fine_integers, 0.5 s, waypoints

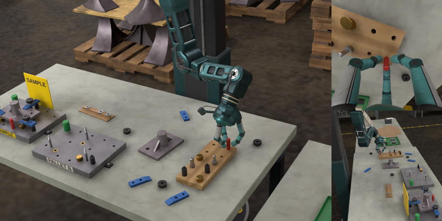R 249 325 53, 0 0 -100, -98 22 0, 24, tips 0 -21 152, 18 10 152, -17 10 152. Base. Camera 1520 1020 1080, -68 -51 -52, -56 82 -8
24923,32484,5336,-19643,24505,35,2403,0,-2056,15161,1779,1027,15176,-1719,992,15173,0,0,0

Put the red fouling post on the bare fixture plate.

24924,32496,4727,-19637,24492,48,2451,0,-1980,15278,1678,963,15285,-1676,933,15263,0,-1,0
